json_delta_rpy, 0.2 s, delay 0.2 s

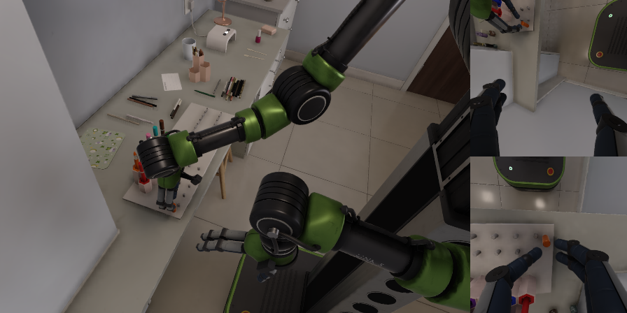R 474 62 64, -1 12 -99, -11 99 12, 20, tips 0 -19 145, 12 18 147, -12 18 147. L 246 222 206, 47 0 -88, -88 0 -47, 126, tips 0 75 145, 12 -74 147, -12 -74 147. Base. Camera 230 463 785, 13 -65 -75, -95 -31 11

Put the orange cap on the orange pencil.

{"right": {"position": {"x": 0.5, "y": -0.5, "z": -9.4}, "grip": 0.14, "thumb": {"thumb_x": 0.0, "thumb_y": 2.0, "thumb_z": 0.0}, "index": {"index_x": 0.0, "index_y": -2.6, "index_z": 0.0}, "middle": {"middle_x": 0.0, "middle_y": -2.2, "middle_z": 0.1}}}
